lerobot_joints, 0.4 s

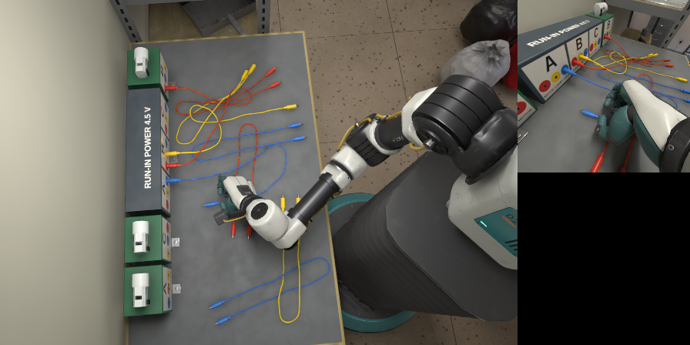R joints -12 15 97 -31 -89 138, 307 -455 34, 39 -26 -88, -56 -83 0, 8, tips 18 30 106, 18 64 108, 6 43 74, -10 40 66, -21 39 59. Torso joints 418. Base. Camera 404 -213 1094, -20 -20 -96, -71 70 0
{"j1.pos": -11.6, "j2.pos": 14.8, "j3.pos": 97.2, "j4.pos": -30.6, "j5.pos": -89.1, "j6.pos": 138.0, "grip.pos": 8, "thumb_x.pos": 17.6, "thumb_y.pos": 30.4, "thumb_z.pos": 106.1, "index_x.pos": 18.0, "index_y.pos": 63.6, "index_z.pos": 107.8, "middle_x.pos": 6.2, "middle_y.pos": 43.1, "middle_z.pos": 74.4, "ring_x.pos": -9.6, "ring_y.pos": 40.2, "ring_z.pos": 66.1, "little_x.pos": -21.5, "little_y.pos": 39.4, "little_z.pos": 59.1, "t1.pos": 418.3, "forward.pos": 0.0, "left.pos": 0.0, "turn_left.pos": 0.0}

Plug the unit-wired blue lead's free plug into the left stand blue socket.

{"j1.pos": -7.9, "j2.pos": 15.2, "j3.pos": 89.9, "j4.pos": -30.2, "j5.pos": -85.5, "j6.pos": 139.0, "grip.pos": 8, "thumb_x.pos": 17.6, "thumb_y.pos": 30.3, "thumb_z.pos": 106.1, "index_x.pos": 18.0, "index_y.pos": 63.4, "index_z.pos": 107.8, "middle_x.pos": 6.1, "middle_y.pos": 43.1, "middle_z.pos": 74.5, "ring_x.pos": -9.6, "ring_y.pos": 40.1, "ring_z.pos": 66.0, "little_x.pos": -21.3, "little_y.pos": 39.5, "little_z.pos": 59.2, "t1.pos": 418.2, "forward.pos": 0.0, "left.pos": 0.1, "turn_left.pos": 0.0}
